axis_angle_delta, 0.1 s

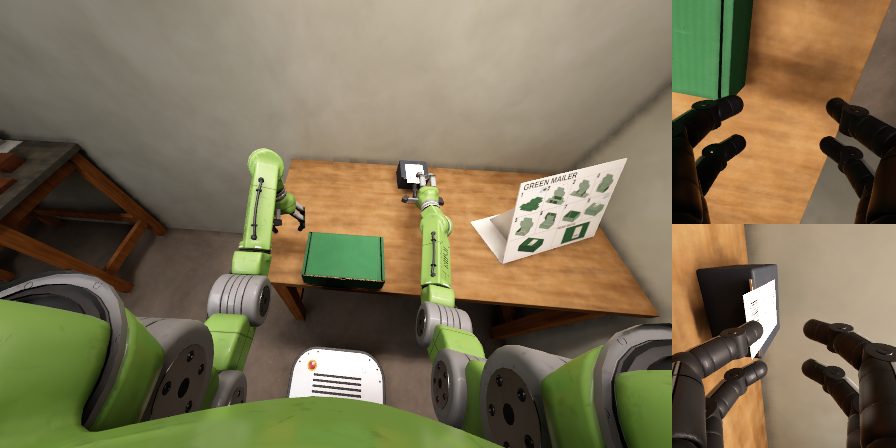R 763 -269 124, 98 0 -21, 21 0 98, 30, tips 18 -23 147, 18 23 146, -18 23 146, -18 -23 146. L 512 204 134, 0 -4 -100, -18 98 -4, 64, tips 18 40 147, 18 -40 147, -18 -41 147, -18 40 147. Base. Camera 105 6 760, 56 5 -83, 9 -100 0

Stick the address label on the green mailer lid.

right position: 0.2 0.0 -1.4; gripper: 3.1; index: 0.0 0.0 0.0; middle: 0.0 0.0 0.0; ring: 0.0 0.0 0.0
left position: 0.0 0.0 0.0; gripper: 6.5; thumb: 0.0 0.0 0.0; index: 0.0 -0.1 0.0; middle: 0.0 0.0 0.0; ring: 0.0 0.0 0.0
base: 0.0 0.0 0.0
